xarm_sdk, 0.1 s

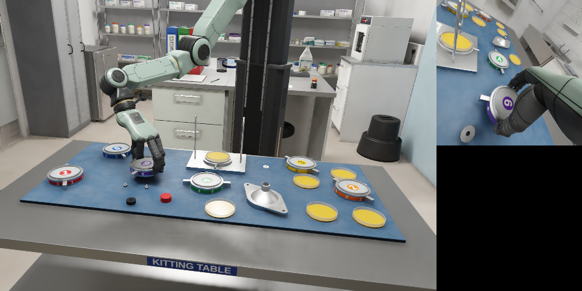R 684 60 61, 1 0 -100, 11 99 0, 93, tips 20 1 149, 31 113 150, 8 113 150, -14 50 69. Base. Camera 1317 778 510, -75 -53 -38, -59 81 4
arm.set_servo_cartesian([684.5, 60.2, 60.5, -179.9, 0.4, 173.6])
arm.set_gripper_position(684)
arm.move_thumb(19.8, 0.9, 148.9)
arm.move_index(30.6, 112.6, 150.1)
arm.move_middle(8.0, 112.8, 149.9)
arm.move_ring(-13.6, 50.2, 69.1)
base.move(0.0, 0.0, 0.0)

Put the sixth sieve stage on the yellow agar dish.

arm.set_servo_cartesian([679.1, 62.4, 95.4, -180.1, -0.3, 172.1])
arm.set_gripper_position(572)
arm.move_thumb(20.0, 23.4, 149.6)
arm.move_index(29.6, 102.5, 151.1)
arm.move_middle(8.0, 99.9, 149.6)
arm.move_ring(-13.6, 51.2, 67.1)
base.move(-0.1, 0.0, 0.0)
